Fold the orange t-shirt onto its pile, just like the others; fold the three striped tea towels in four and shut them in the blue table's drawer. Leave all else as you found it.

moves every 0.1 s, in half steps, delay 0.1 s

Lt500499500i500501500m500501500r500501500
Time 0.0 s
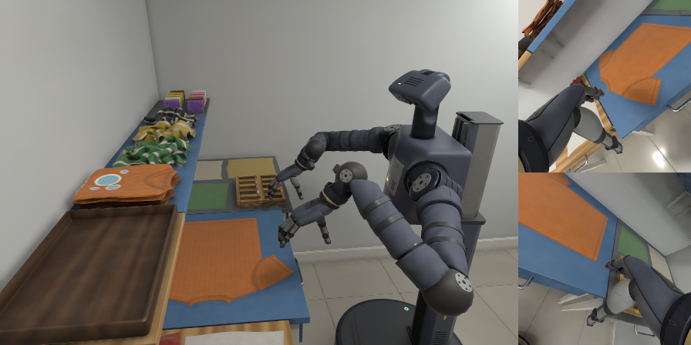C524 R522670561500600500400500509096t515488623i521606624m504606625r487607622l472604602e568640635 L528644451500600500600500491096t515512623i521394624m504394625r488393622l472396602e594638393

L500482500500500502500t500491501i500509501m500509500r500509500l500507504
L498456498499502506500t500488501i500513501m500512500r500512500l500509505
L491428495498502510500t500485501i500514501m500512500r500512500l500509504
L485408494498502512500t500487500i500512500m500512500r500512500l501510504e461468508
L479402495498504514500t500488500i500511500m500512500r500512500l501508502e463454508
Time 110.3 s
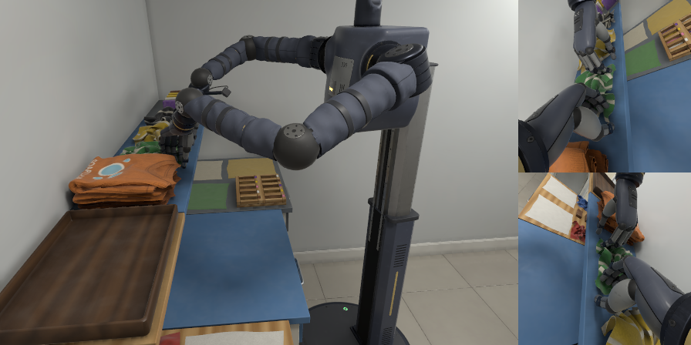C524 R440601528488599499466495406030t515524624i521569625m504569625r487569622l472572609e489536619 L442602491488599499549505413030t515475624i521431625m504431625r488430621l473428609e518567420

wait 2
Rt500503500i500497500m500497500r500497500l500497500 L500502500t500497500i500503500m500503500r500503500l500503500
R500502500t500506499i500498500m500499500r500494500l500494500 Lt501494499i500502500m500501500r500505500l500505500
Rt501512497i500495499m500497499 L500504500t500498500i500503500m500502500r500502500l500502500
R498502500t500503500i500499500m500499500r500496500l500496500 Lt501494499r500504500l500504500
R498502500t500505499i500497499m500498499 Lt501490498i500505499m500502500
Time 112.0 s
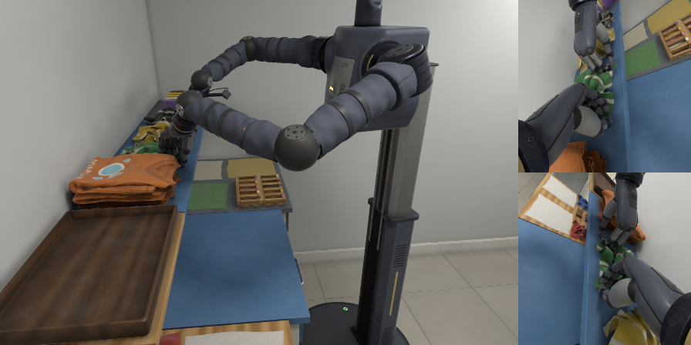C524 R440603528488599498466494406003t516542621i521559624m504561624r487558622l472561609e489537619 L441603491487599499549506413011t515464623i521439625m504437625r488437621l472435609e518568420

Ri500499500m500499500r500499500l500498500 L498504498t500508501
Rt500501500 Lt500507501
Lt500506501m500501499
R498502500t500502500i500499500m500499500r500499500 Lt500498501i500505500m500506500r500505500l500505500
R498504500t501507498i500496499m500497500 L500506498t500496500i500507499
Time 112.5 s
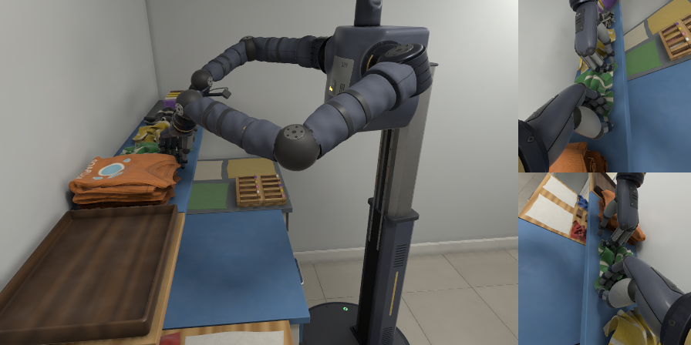C524 R440603528488599499466495406004t515540622i521558624m504560624r487557622l472559609e489536619 L441602491487599499549506413021t515471624i521434626m504436626r488436621l472434609e518568420

Rt502513495i499492498m500496499 L500508498t500495500i500509499m500506500r500505500l500505500
Rt503521490i499488495m500493497r500499500l501499500 Lt500493499r500504500l500504500
R498506500t502519491r500498500l501498500
Rt503516493i500489496m501495499 Lt501496499i500502499m500502499r500507500l500507500
Rt502514494m501496499 L498504502t502492498i500505499m500503499r500507500l500507500
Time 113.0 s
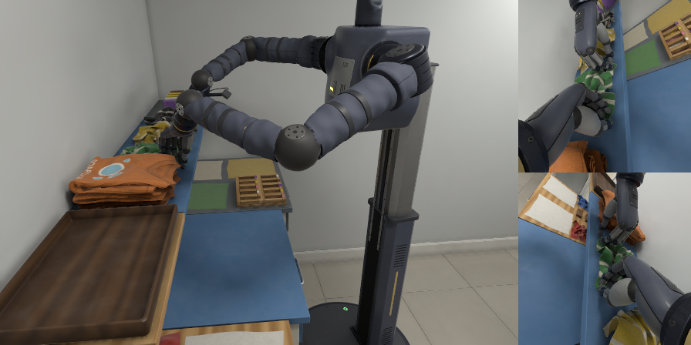C524 R440603528488599499466495406000t515545621i520557624m504557624r487556622l472558609e489537619 L441602491487599499550505413009t514467625i521443626m504443626r488442622l472441609e518568420

Ri500490497r500499500l500499500 L498504500t502489497i500506498m500504499
Rt502518492i499487496m500494498r500498500l500498500 Lt502486495i499508497m500504498
Rt503521489i499485494m500493497 L500504498t502480491i499512495m500506497r500502500l501501500
R498504500t503522489i499485494 Lt503477488i499514494m500507497
R498504500t503523488i499484493m501493497r500499500l500499500 L498504498
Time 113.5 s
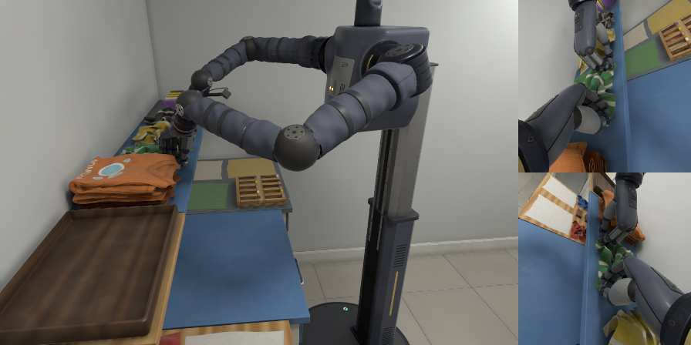C524 R440603528488599498466494406000t516546621i521557625m504556624r487553622l473555609e489537619 L441603491487599499549506413000t515456621i521448624m504448623r487450622l472448609e518568420

Li498515493r500501500l500501500
Rr500499500 Lt504480490m501505498r500501500l500502500
R498500500m500493497 L498500500t500506504i499502501m500501502r500502500l500503500
L498500498t501505504m500502502l500502500
R498502498 Lt501502503i501504500m500503501
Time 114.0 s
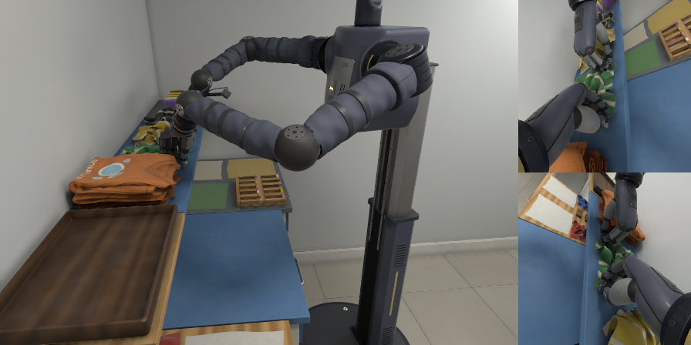C524 R440602528488599499466495406000t516546621i521557625m505555625r487552622l473554609e489537619 L441603491487599499549506413000t514455622i520447625m504450624r487452622l473450609e518568421

Rl500499500 Lt500498501i500505498m500503500
Rt503523488 Lt500495500
Lt501494499i499503499
Ri498483493m500493497 Lt502485493i498510496m501505497
Rr500499500 L500496498t504474487i498517493m501508495
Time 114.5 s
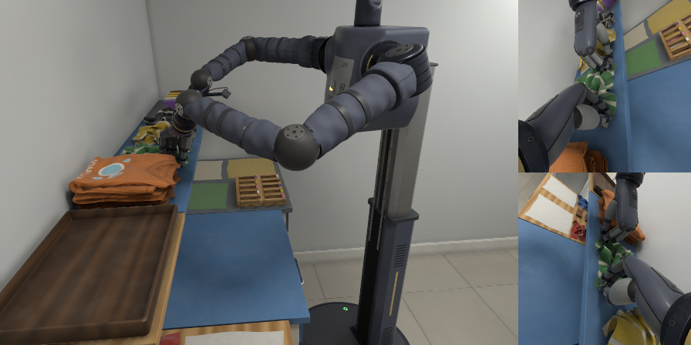C524 R440602528488599499466495406000t516546622i522557625m504555625r487552622l473553609e489537619 L441602491487599499549506413000t514457625i522448626m504452626r487453622l472451609e518568420

L501484496t505469483i498521491m501510494
Rm501493497 L503476493502498500500t504476488i499516493m501506496r500497500l499497500
Rt504523488 L505474493502494500500t503497497i501502498m500495499r499489501l498489501
L507476491500490500500t501516501i499485501m500486501r499478502l499483501
Ri501482493 L506476489502488500500t501519502i497480501m500483500r500484500l501482500
